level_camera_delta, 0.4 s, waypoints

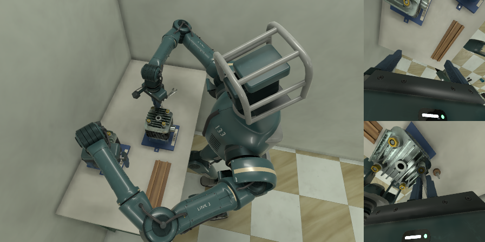R -108 821 625, 3 100 3, -74 0 67, 12. L -248 739 293, -1 100 0, 100 1 2, 110. Base. Camera 1016, 1 84 54, 100 -1 0

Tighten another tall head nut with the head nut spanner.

R504499494500530501488 L500500499500499500500 B500500500
